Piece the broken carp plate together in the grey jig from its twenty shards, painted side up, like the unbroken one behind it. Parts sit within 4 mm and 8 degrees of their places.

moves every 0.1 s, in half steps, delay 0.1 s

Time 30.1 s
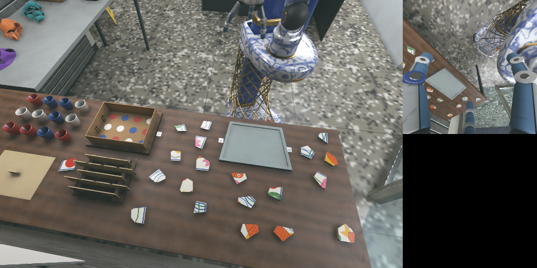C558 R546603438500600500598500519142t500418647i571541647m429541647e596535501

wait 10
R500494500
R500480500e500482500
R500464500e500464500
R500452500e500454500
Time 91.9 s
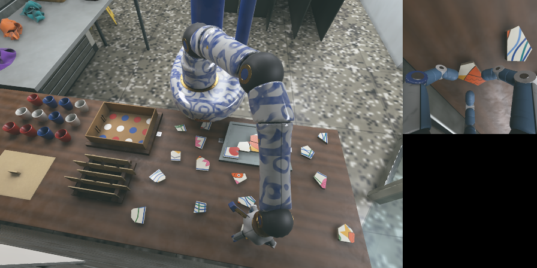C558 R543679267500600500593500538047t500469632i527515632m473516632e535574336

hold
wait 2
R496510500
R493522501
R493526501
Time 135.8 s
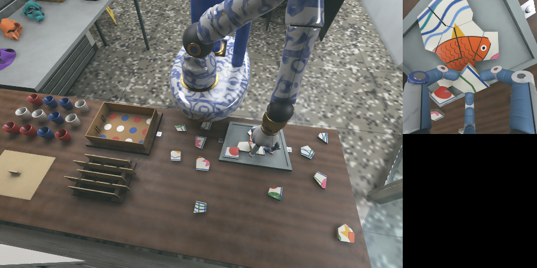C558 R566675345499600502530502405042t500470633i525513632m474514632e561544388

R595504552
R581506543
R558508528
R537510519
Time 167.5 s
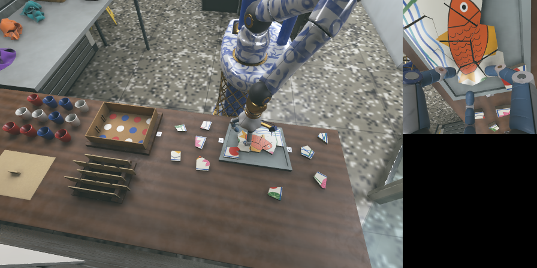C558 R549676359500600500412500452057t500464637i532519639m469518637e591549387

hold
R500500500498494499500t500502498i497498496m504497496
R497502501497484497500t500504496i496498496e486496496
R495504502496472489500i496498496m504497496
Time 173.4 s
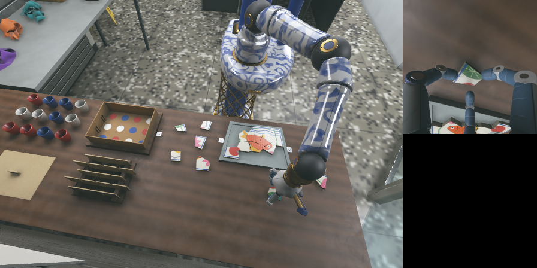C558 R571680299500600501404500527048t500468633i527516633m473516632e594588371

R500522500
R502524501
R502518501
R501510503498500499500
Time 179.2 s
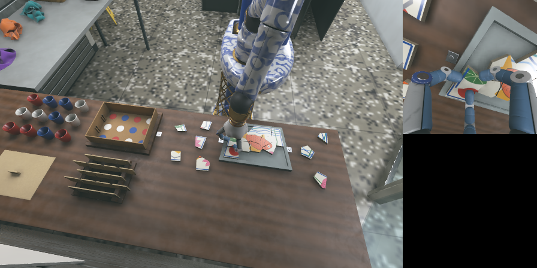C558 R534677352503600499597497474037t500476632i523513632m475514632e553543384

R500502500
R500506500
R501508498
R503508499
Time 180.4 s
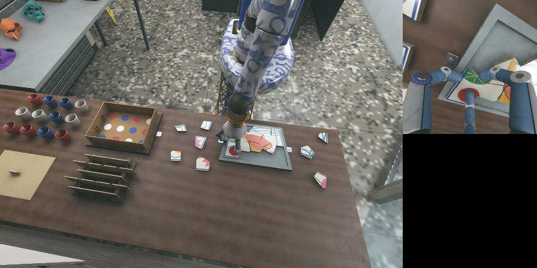C558 R535680352503600499597497474037t500476632i524512632m476514632e552545383

Rt500500499i500501500m500500501
Rt500499499i501501500m499501500
Rt500498499i502501500m498501500
Rt500497500i502501500m497502500
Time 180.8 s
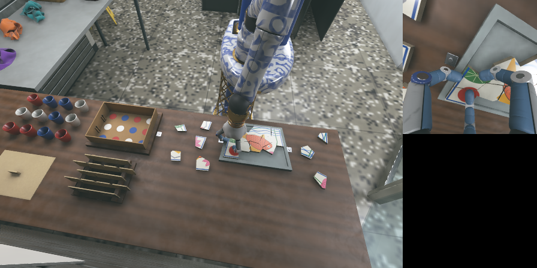C558 R535680352503600499597497474038t500475632i524513632m475514632e552545383

Ri502501500
hold
Rm498501501
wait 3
R500490500t500497501i503502501m495503504
R497480501t500494503i504503503m493504507
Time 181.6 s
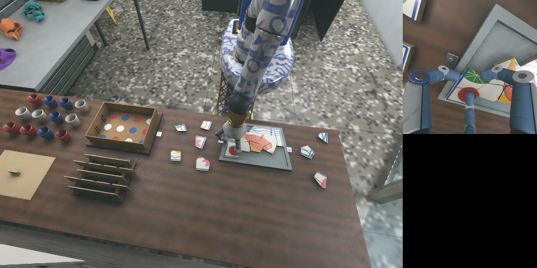C558 R535679352503600499597497474044t500472632i527514633m472516633e552544383

R490476508500502500500m497502504
R479478517500508500500m501500500
R465484528500526500500e493486515
R455490537502544501500t500499501m502499498
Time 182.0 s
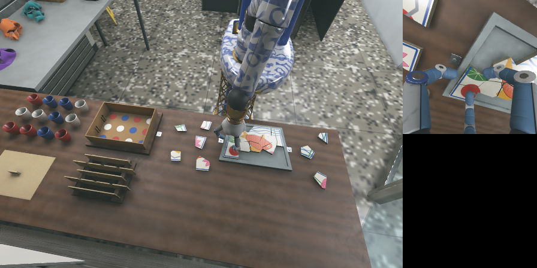C558 R532675354503600498595497470053t500467635i530517635m469518637e552541386

R451494541502556501500
R450496543501560503500
R451498541501564503500
R451500540502564501500
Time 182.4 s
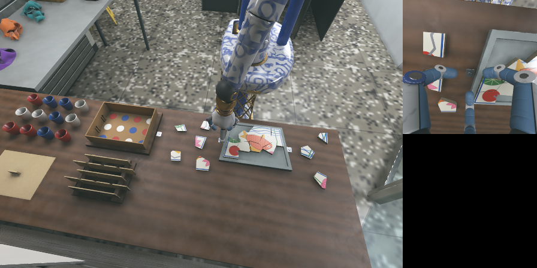C558 R520674364501600498572498430053t500466636i530517635m470517635e548539388

R451502541502564501500
R450504543504562502500
R454508539504556502500e484512491
R462512531502544501500e483514490
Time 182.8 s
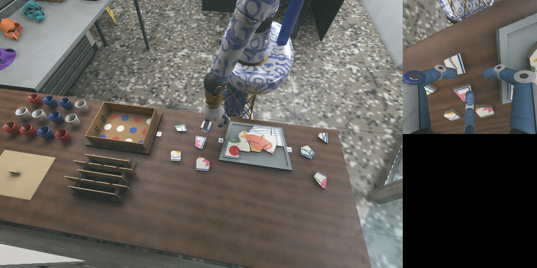C558 R511675372501600500539499408053t500466636i530517635m470517635e544541388

R472518523501530503500
R482520516499516502500
R493512506500506500500
R499504502
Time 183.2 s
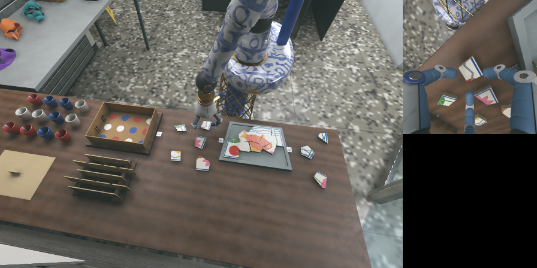C558 R506679376500600500520500402053t500466636i530517635m470517635e540543387

hold
hold
hold
R502512501
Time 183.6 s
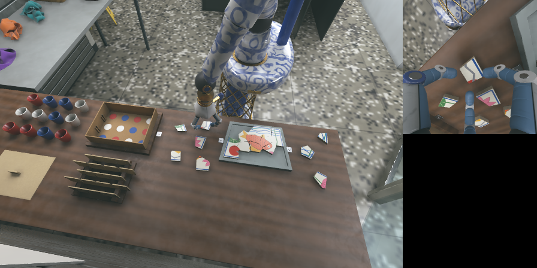C558 R506679376500600500520500402053t500466636i530517635m470517635e540543386

R504526502
R502530501
R502524501
R502514501
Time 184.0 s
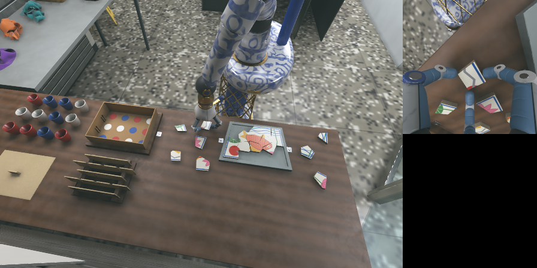C558 R506685376500600500520500402053t500466636i530517635m470517635e536547385

hold
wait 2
Rt500505497i496498497m504498497
hold
Ri496498498m504498498
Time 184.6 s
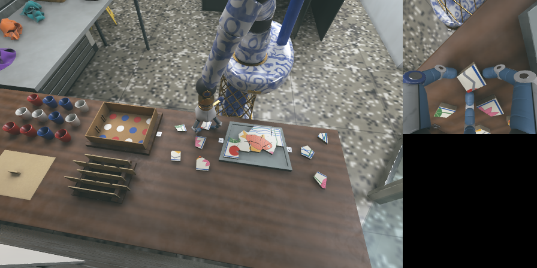C558 R506685376500600500520500402047t500469634i528516633m472516634e535547385

Rt500497501i500501500m499500500
Rt500501500i495497498m505497498
Rt500507498i490494495m511494495
Rt500511496i486492493m514492493
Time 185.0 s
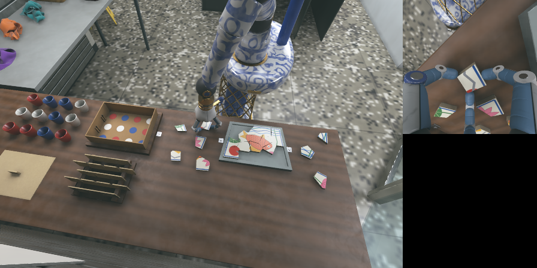C558 R506685376500600500520500402044t500468634i525515632m474515633e535547385

Ri489493494
Rt500511493i488493493m512491492
Ri489492494
Rt500511494
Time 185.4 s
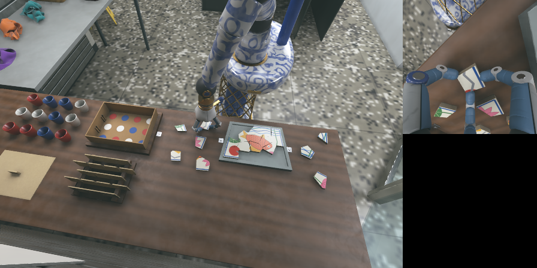C558 R506685376500600500520500402042t500469633i523515632m475515632e535547385

hold
hold
R502480496500502500500
R508462493499508502500
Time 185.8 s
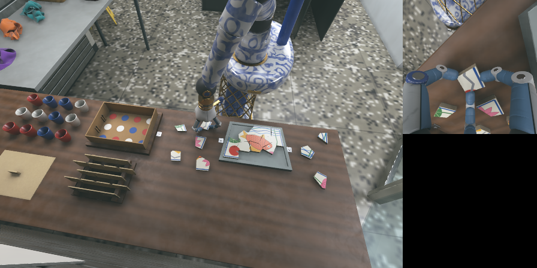C558 R507682376500600500519500402042t500469633i523515632m476515632e536546385

R527456475499522502500
R543460458499540502500
R554470443499552502500
R560482439499560502500
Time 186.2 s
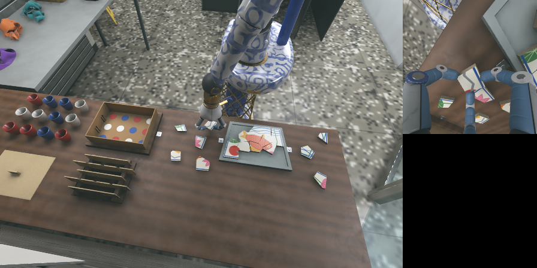C558 R516675366499600500489500401042t500469633i523515632m476515632e552543385

R561490438499564502500i490491494m512490492
R560494439499566502500e593528483
R560498439499566502500
R560500439499566502500
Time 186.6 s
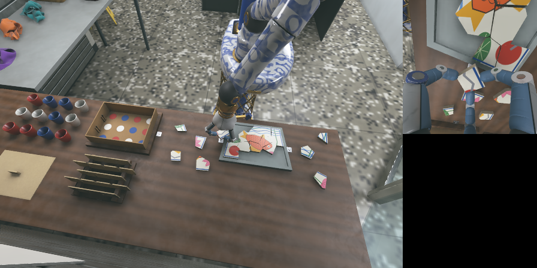C558 R527674356499600501450500413042t500469633i523515632m476515632e572548381

R561502438499566502500
R563502438499562502500
R559504443499554502500i491490494m511489492
R549508450498542499500
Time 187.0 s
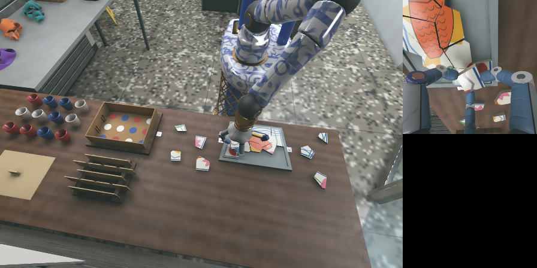C558 R541675342498600503416500446042t500469633i523514632m476515632e586556380

R534512463498528499500
R524512476498516499500
R511508490
hold
